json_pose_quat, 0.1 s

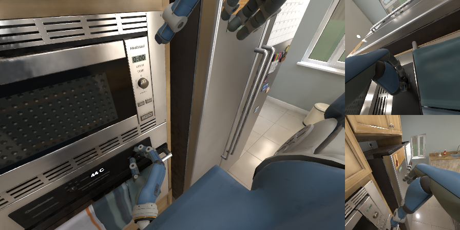R 308 -329 1628, 65 -8 -75, -3 -100 9, 154, tips 26 -17 196, 37 167 199, 7 168 200, -22 168 194. L 514 -214 1078, 100 1 -1, -1 95 -31, 24, tips 26 -48 198, 38 -101 200, 7 -96 199, -22 -94 194. Camera 81 -59 1668, 60 -51 -62, -64 -77 0
{"right": {"position": [0.308, -0.329, 1.628], "rotation": [0.045, 0.936, 0.001, 0.350], "gripper": 0.154, "thumb": [0.026, -0.017, 0.196], "index": [0.037, 0.167, 0.199], "middle": [0.007, 0.168, 0.200], "ring": [-0.022, 0.168, 0.194]}, "left": {"position": [0.514, -0.214, 1.078], "rotation": [0.694, -0.113, 0.703, -0.107], "gripper": 0.024, "thumb": [0.026, -0.048, 0.198], "index": [0.038, -0.101, 0.200], "middle": [0.007, -0.096, 0.199], "ring": [-0.022, -0.094, 0.194]}}

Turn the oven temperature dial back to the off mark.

{"right": {"position": [0.308, -0.330, 1.627], "rotation": [0.047, 0.935, 0.000, 0.350]}, "left": {"position": [0.515, -0.216, 1.078], "rotation": [0.666, -0.240, 0.666, -0.237], "gripper": 0.009, "thumb": [0.028, -0.063, 0.194], "index": [0.036, -0.092, 0.197], "middle": [0.007, -0.092, 0.198]}}
